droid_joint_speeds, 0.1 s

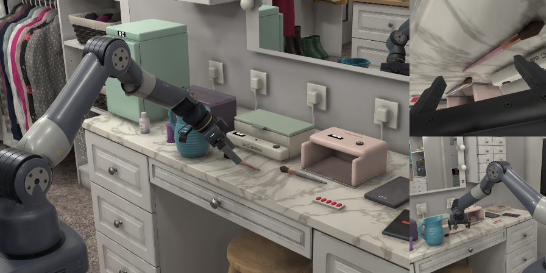R joints -11 59 60 -46 40 76, 744 29 53, 53 -37 -76, 56 83 0, 110. Torso joints 426. Camera -487 -1317 771, 60 72 -34, 76 -65 -4

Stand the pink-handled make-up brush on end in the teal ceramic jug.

[-0.02, 0.32, -0.33, -0.24, -0.06, 0.24, 0.00, 0.000]
